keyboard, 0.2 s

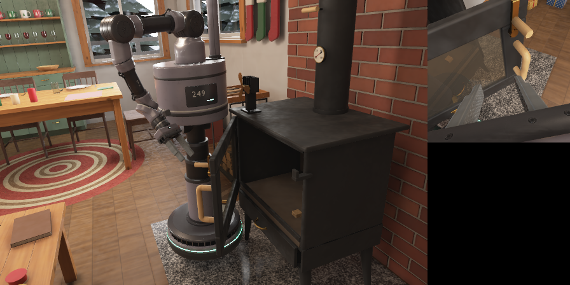R -145 469 1132, 59 71 -38, -50 -5 -86, 55. Camera 1249, -2 35 94, 100 7 0

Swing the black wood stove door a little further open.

> a9 f36 s22 i1 e5
